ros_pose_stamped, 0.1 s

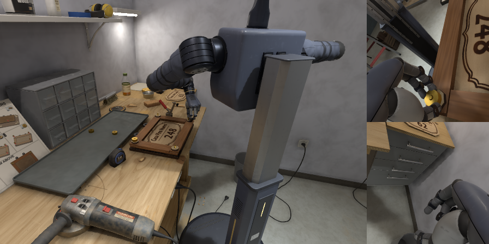R 453 -431 162, 0 0 -100, 98 19 0, 18, tips 15 24 125, 15 69 126, 6 44 74, -9 40 66, -21 39 60. L 421 41 67, -1 0 -100, 100 -6 -1, 17, tips 19 -32 123, 25 -65 125, 5 -62 124, -10 -43 56, -22 -42 51. Base. Camera -552 576 586, 80 -40 -45, -43 -90 4
right_pose: {position: {x: 0.4533, y: -0.4310, z: 0.1624}, orientation: {x: -0.635, y: -0.773, z: -0.001, w: 0.001}}
right_gripper: {position: 0.0175}
right_thumb: {thumb_x: 0.0152, thumb_y: 0.0241, thumb_z: 0.1245}
right_index: {index_x: 0.0154, index_y: 0.0695, index_z: 0.1256}
right_middle: {middle_x: 0.0059, middle_y: 0.0438, middle_z: 0.0743}
right_ring: {ring_x: -0.0095, ring_y: 0.0397, ring_z: 0.0656}
right_little: {little_x: -0.0213, little_y: 0.0389, little_z: 0.0599}
left_pose: {position: {x: 0.4212, y: 0.0411, z: 0.0670}, orientation: {x: -0.729, y: -0.684, z: 0.001, w: 0.003}}
left_gripper: {position: 0.0169}
left_thumb: {thumb_x: 0.0191, thumb_y: -0.0318, thumb_z: 0.1234}
left_index: {index_x: 0.0250, index_y: -0.0652, index_z: 0.1252}
left_middle: {middle_x: 0.0045, middle_y: -0.0621, middle_z: 0.1240}
left_ring: {ring_x: -0.0100, ring_y: -0.0428, ring_z: 0.0560}
left_little: {little_x: -0.0218, little_y: -0.0419, little_z: 0.0510}
base: {forward: 0.0000, left: 0.0000, turn_left: 0.000}

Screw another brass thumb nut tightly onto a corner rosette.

right_pose: {position: {x: 0.4528, y: -0.4302, z: 0.1629}, orientation: {x: -0.635, y: -0.773, z: -0.001, w: 0.000}}
right_gripper: {position: 0.0177}
right_thumb: {thumb_x: 0.0150, thumb_y: 0.0245, thumb_z: 0.1246}
right_index: {index_x: 0.0150, index_y: 0.0689, index_z: 0.1256}
right_middle: {middle_x: 0.0059, middle_y: 0.0439, middle_z: 0.0746}
right_little: {little_x: -0.0209, little_y: 0.0390, little_z: 0.0591}
left_pose: {position: {x: 0.4204, y: 0.0432, z: 0.0677}, orientation: {x: -0.730, y: -0.684, z: 0.001, w: 0.004}}
left_gripper: {position: 0.0038}
left_thumb: {thumb_x: 0.0191, thumb_y: -0.0308, thumb_z: 0.1234}
left_index: {index_x: 0.0240, index_y: -0.0662, index_z: 0.1252}
left_middle: {middle_x: 0.0045, middle_y: -0.0631, middle_z: 0.1240}
left_ring: {ring_x: -0.0104, ring_y: -0.0424, ring_z: 0.0560}
left_little: {little_x: -0.0214, little_y: -0.0419, little_z: 0.0510}
